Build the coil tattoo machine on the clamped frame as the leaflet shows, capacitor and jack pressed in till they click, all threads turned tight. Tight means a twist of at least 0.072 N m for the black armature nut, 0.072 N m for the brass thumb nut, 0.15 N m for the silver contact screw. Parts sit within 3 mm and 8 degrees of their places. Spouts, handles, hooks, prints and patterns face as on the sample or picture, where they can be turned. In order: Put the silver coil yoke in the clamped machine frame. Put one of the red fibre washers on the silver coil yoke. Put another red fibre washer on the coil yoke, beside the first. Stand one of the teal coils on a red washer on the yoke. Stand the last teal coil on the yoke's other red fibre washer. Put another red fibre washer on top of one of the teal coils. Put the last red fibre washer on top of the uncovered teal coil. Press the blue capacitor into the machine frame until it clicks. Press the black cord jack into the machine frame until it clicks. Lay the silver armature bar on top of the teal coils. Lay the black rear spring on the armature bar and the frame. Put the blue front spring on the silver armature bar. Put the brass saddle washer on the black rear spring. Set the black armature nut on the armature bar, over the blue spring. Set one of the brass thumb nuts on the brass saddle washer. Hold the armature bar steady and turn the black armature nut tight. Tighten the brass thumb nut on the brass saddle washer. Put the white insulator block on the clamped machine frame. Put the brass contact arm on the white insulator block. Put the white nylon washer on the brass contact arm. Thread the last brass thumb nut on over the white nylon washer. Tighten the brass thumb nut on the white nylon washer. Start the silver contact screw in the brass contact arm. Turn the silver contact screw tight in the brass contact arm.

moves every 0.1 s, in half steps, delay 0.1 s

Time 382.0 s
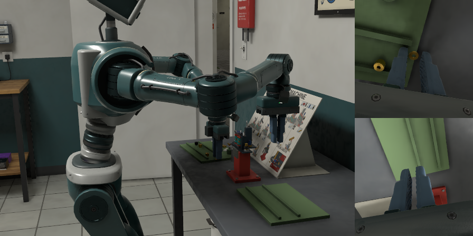C512 R569586558500600499402500480008e522543501 L534628653500600501535500406019e501546714

L491504493502414500500
L499502496500414500500e500508498
L502500498498414500500
L504498499500414500500
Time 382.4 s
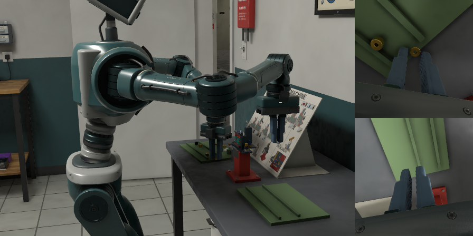C512 R569586558500600500402500480008e522542501 L533629652501600501583500444019e501548714

L504500499500414500500
L504500499500414500500
L504500501500416500500
L504500501500422500500
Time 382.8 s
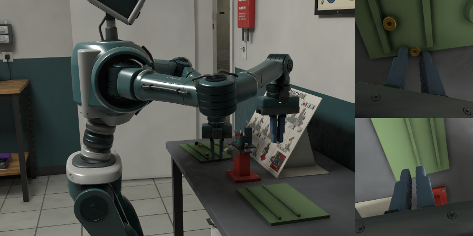C512 R569586558500600499402500480008e522542501 L534629651500600501599500510019e500551714

L502504500500448500500e500502500
L498506500
L492504497
L485502494
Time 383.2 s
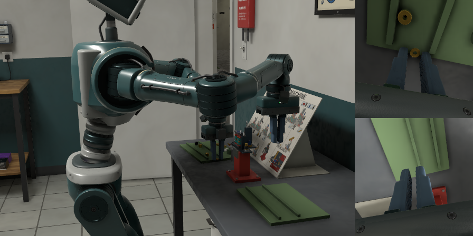C512 R569586558500600499402500480008e522543501 L534629651500600501594500533019e500551714

L473500490
L463500489
L457500486
L461500489
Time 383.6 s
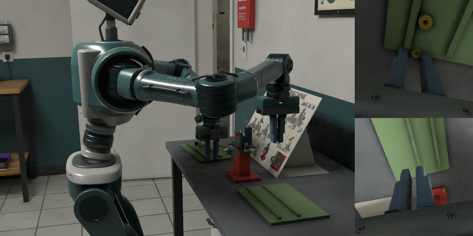C512 R569586558500600500402500480008e522542501 L527629649500600501595499532019e499552715

L469500490
L479500491
hold
L498500500
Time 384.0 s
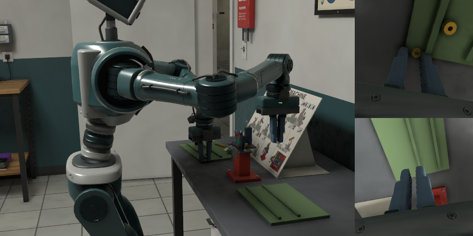C512 R569586558500600499402500480008e522542501 L522629647500600501595499532019e499552715

L502498502
L502494502
hold
hold
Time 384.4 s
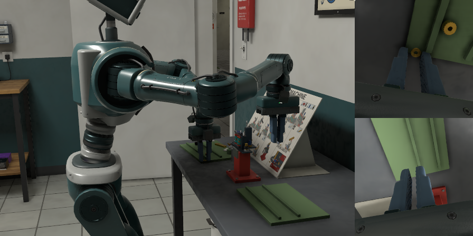C512 R569586558500600499402500480008e522542501 L522629647500600501595500533019e499552715

hold
L502500500500502500500
L504500499500504500500
L504502499
L500504498
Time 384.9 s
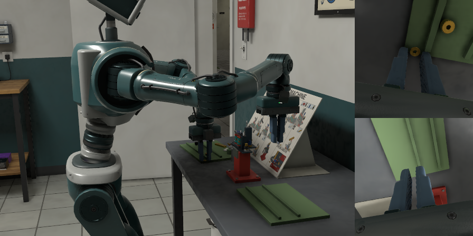C512 R569586558500600499402500480008e522543501 L522629647500600501595500531019e499552715

L494504497
L486502496
L484502496
L486500496
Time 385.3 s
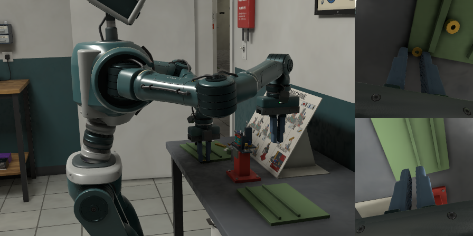C512 R569586558500600499402500480008e522542501 L521629647500600501595499531019e499552715

L490500497
hold
L500500502
L504500503
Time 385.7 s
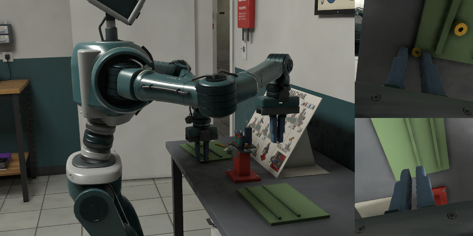C512 R569586558500600499402500480008e522543501 L519629646500600501595500531019e499553715

L504496503
L502494500
L500494500
hold
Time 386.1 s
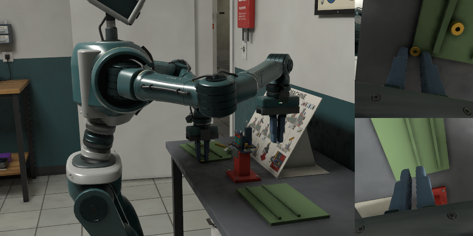C512 R569586558500600499402500480008e522542501 L520628646500600501595500531019e499552715

hold
hold
L500500500500472500503
L498500500500442498500
L498500500500424498500
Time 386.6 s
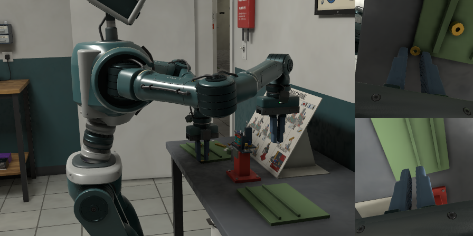C512 R569586558500600499402500480008e522542501 L520628646500600501593499538021e499553715

L498500498500416500500e496512501
L498500498500412500500
L498500498500412500500
L498502500500412500500
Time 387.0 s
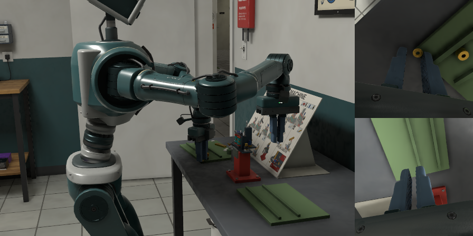C512 R569586558500600500402500480008e522542501 L519628646501600501555499583022e498556716

L498502500500412500500
L498500498500412500500
L498500500500412500500e494516499
L498500500500412500500
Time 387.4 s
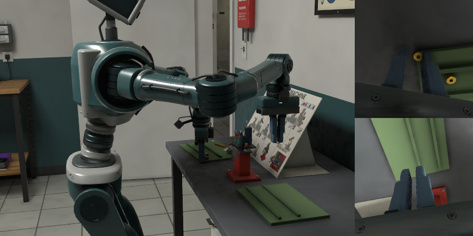C512 R569586558500600499402500480008e522542501 L519628646500600501494499600022e496560716

L500500500500412498500
L500500498500412498500
L498500498500414500500e494514499
L498500500500426500500
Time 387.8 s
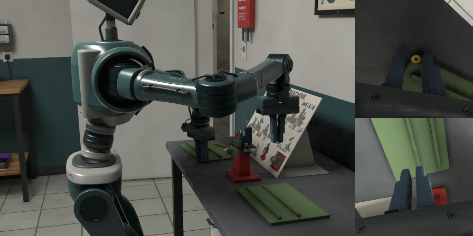C512 R569586558500600499402500480008e522542501 L519628646501600501436500576022e494564716

L500500500500444500500
L498504500500468500500
L500506500
L500508500
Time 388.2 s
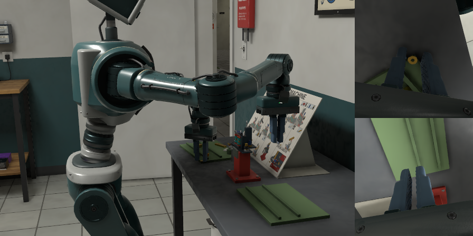C512 R569586558500600500402500480008e522542501 L518629646501600501410500544022e493566716

L500508500
hold
hold
hold
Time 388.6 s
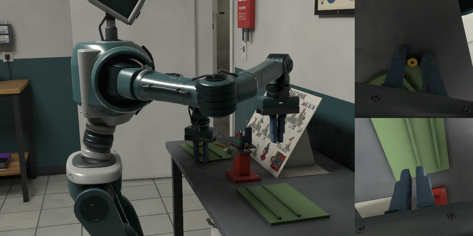C512 R569586558500600499402500480008e522542501 L518630646501600501410500543022e493567716

L500500500500500500489
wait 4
L502500500500500500497
hold
hold
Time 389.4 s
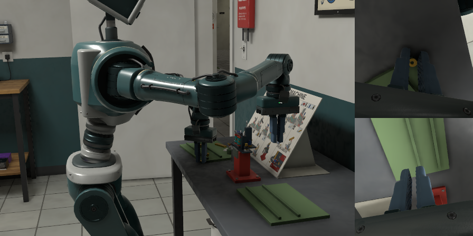C512 R569586558500600499402500480008e522542501 L518630646500600501410500543013e493567716

L502474498
L505446493500502500500
L520428468500516500500
L540426441500530500500
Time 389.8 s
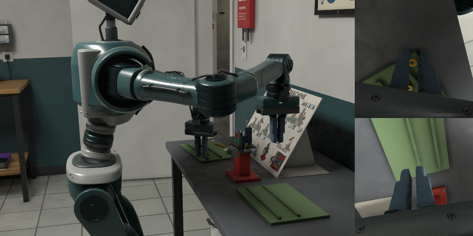C512 R569586558500600499402500480008e522542501 L519623644500600501410500545012e494565715

L555426421500538500500
L558430415500538500500
L558432413500540500500
L558432413500540500500
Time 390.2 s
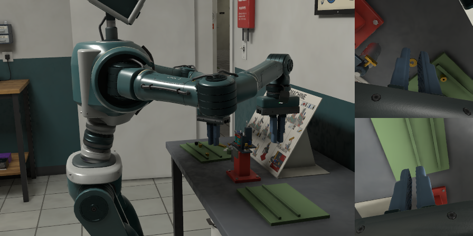C512 R569586558500600499402500480008e522542501 L531607628501600501426500567012e507558702

L558432413500540500500
L556434415500540500500
L551442424498536500500
L543454437498528498500
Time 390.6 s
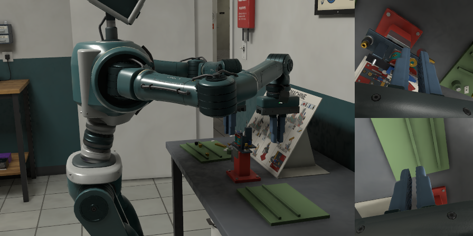C512 R569586558500600499402500480008e522542501 L544592608500600501451499587012e518546677

L530480460500520498500
L517500476500512498500
L507508491
hold
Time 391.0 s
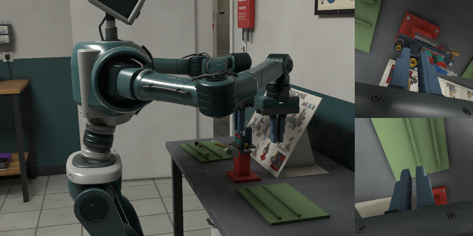C512 R569586558500600499402500480008e522542501 L548589602501600501460499592012e519544670

hold
hold
L507502505
L513502508
L509504505
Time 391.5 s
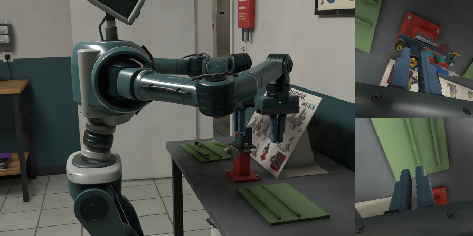C512 R569586558500600500402500480008e522542501 L549590602501600501459500591012e519544670

L504506503
L500510500
L500512500
L500512500
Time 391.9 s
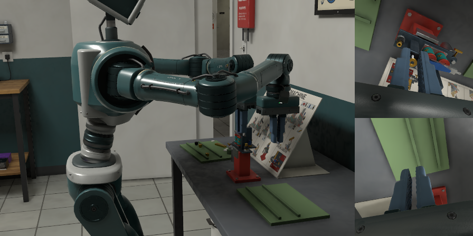C512 R569586558500600499402500480008e522542501 L550591603501600501459500591012e519545670

L500510500
L500508500
L500506500
L500502500500500502500
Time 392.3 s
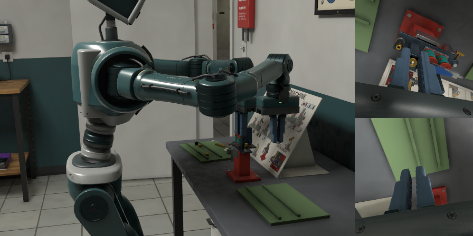C512 R569586558500600499402500480008e522542501 L550594603501600501459500591012e519546671

hold
L500500500
hold
L500500500500500500506
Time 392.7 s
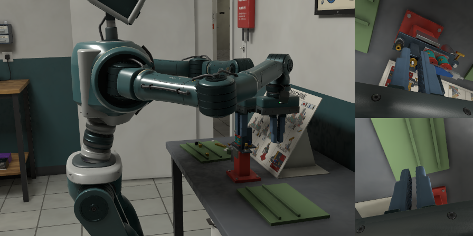C512 R569586558500600499402500480008e522542501 L550594603500600501459499591012e519546670

hold
hold
hold
L500496500
L500476502
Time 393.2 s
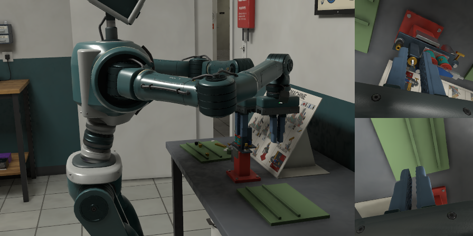C512 R569586558500600499402500480008e522542501 L550594603500600501459499591018e519546670

L497456510
L484456542500504500500
L473470581500510500500
L466488606500514500500
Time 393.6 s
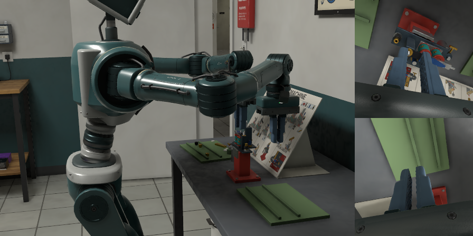C512 R569586557500600500402500480008e522542501 L549587606500600501460499592018e518543674

L461500612500514500500
L459512611500512500500
L461522612500512500500
L463532610502514502500
